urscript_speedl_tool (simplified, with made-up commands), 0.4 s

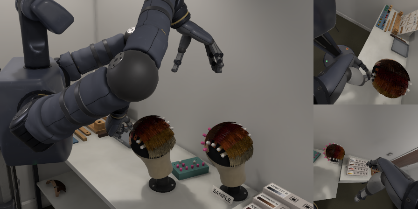R 115 231 896, 0 100 0, 98 0 21, 96, tips 15 -12 123, 21 106 124, 4 106 125, -13 107 122, -28 104 102. L -90 522 1100, 55 65 53, 82 -52 -22, 0, tips 17 -36 124, 16 -58 126, 7 -45 63, -11 -43 56, -22 -42 51. Base. Camera 849, 1 36 93, 100 -3 0

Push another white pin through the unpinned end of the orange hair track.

right: speedl(in_tool([0.000, 0.000, 0.000, 0.00, 0.00, 0.00]), a=5)
right: rq_move(0)
right: set_thumb([0.000, 0.000, 0.000])
right: set_index([0.000, 0.000, 0.000])
right: set_middle([0.000, 0.000, 0.000])
right: set_ring([0.000, 0.000, 0.000])
right: set_little([0.000, 0.000, 0.000])
left: speedl(in_tool([0.001, -0.088, 0.047, -0.18, -0.08, 0.64]), a=5)
left: rq_move(255)
left: set_thumb([0.000, 0.000, 0.000])
left: set_index([0.000, 0.000, 0.000])
left: set_middle([0.000, 0.000, 0.000])
left: set_ring([0.000, 0.000, 0.000])
left: set_little([0.000, 0.000, 0.000])
set_base([0.000, 0.000, 0.000])
